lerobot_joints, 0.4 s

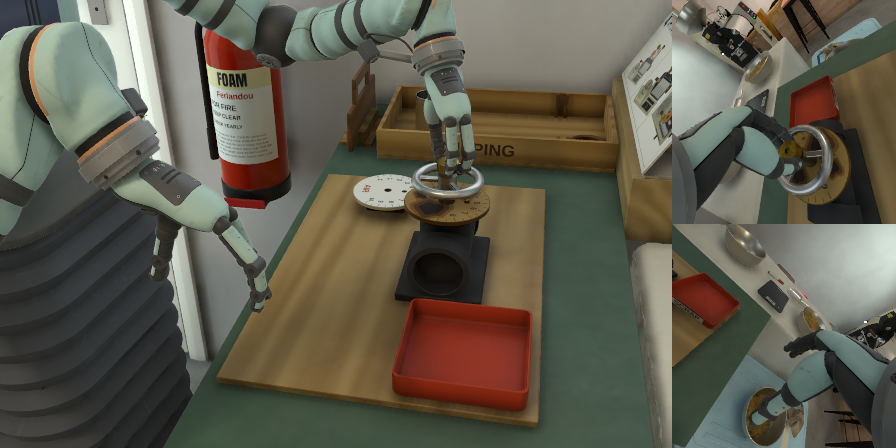R joints 31 32 -20 131 76 -139 97, 427 -178 236, 0 0 -100, 100 0 0, 81, tips 13 -10 103, 18 89 104, 3 90 105. L joints 35 37 -13 93 87 -94 6, 527 222 175, 0 1 -100, -67 74 1, 21, tips 13 -23 104, 18 -56 106, 3 -56 106. Torso joints 313. Base. Camera 742 -618 599, -35 79 -51, 92 38 -5
{"right_j1.pos": 30.7, "right_j2.pos": 32.3, "right_j3.pos": -20.3, "right_j4.pos": 130.9, "right_j5.pos": 76.1, "right_j6.pos": -138.7, "right_j7.pos": 96.6, "right_grip.pos": 100, "right_thumb_x.pos": 12.6, "right_thumb_y.pos": -10.3, "right_thumb_z.pos": 103.3, "right_index_x.pos": 17.8, "right_index_y.pos": 89.0, "right_index_z.pos": 104.3, "right_middle_x.pos": 3.4, "right_middle_y.pos": 89.6, "right_middle_z.pos": 105.3, "left_j1.pos": 34.6, "left_j2.pos": 36.8, "left_j3.pos": -13.4, "left_j4.pos": 93.2, "left_j5.pos": 86.9, "left_j6.pos": -94.2, "left_j7.pos": 6.4, "left_grip.pos": 26, "left_thumb_x.pos": 12.8, "left_thumb_y.pos": -22.5, "left_thumb_z.pos": 104.3, "left_index_x.pos": 17.9, "left_index_y.pos": -55.8, "left_index_z.pos": 105.6, "left_middle_x.pos": 3.0, "left_middle_y.pos": -56.4, "left_middle_z.pos": 105.5, "t1.pos": 312.8, "forward.pos": 0.0, "left.pos": 0.0, "turn_left.pos": 0.0}

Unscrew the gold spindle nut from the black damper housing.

{"right_j1.pos": 30.7, "right_j2.pos": 32.2, "right_j3.pos": -20.4, "right_j4.pos": 130.8, "right_j5.pos": 75.9, "right_j6.pos": -138.6, "right_j7.pos": 96.5, "right_grip.pos": 100, "right_thumb_x.pos": 12.6, "right_thumb_y.pos": -10.3, "right_thumb_z.pos": 103.3, "right_index_x.pos": 17.8, "right_index_y.pos": 89.0, "right_index_z.pos": 104.3, "right_middle_x.pos": 3.4, "right_middle_y.pos": 89.6, "right_middle_z.pos": 105.3, "left_j1.pos": 31.4, "left_j2.pos": 30.3, "left_j3.pos": -15.6, "left_j4.pos": 104.4, "left_j5.pos": 56.4, "left_j6.pos": -104.3, "left_j7.pos": 59.7, "left_grip.pos": 8, "left_thumb_x.pos": 13.9, "left_thumb_y.pos": -32.3, "left_thumb_z.pos": 101.7, "left_index_x.pos": 17.6, "left_index_y.pos": -48.2, "left_index_z.pos": 103.5, "left_middle_x.pos": 3.3, "left_middle_y.pos": -52.7, "left_middle_z.pos": 104.0, "t1.pos": 313.1, "forward.pos": -0.1, "left.pos": 0.0, "turn_left.pos": 0.0}
